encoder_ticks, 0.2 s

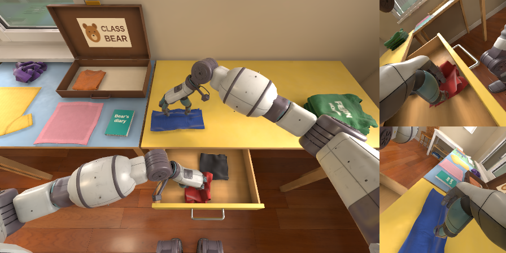R joints 74 28 -64 95 77 -66 -38, 652 61 805, 0 1 -100, -1 100 1, 70, tips 22 13 153, 30 103 155, 6 104 154. L joints 46 44 -71 124 48 -53 -23, 346 -7 664, 0 0 -100, -1 100 0, 26, tips 22 -37 153, 30 -85 156, 6 -83 155. Torso joints 465. Base. Head 0 58. Camera 192 -1 1410, 53 0 -85, 0 -100 0
2892,2367,1322,3130,2925,1303,1621,70,22,13,153,30,103,155,6,104,154,2573,2552,1245,3456,2590,1448,1791,26,22,-37,153,30,-85,156,6,-83,155,465,0,0,2048,2049,2708

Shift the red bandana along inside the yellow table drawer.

2893,2366,1323,3128,2926,1302,1621,70,21,13,153,30,103,154,6,104,154,2573,2572,1244,3445,2604,1460,1771,26,21,-36,153,30,-83,156,6,-82,155,464,0,0,2048,2049,2707
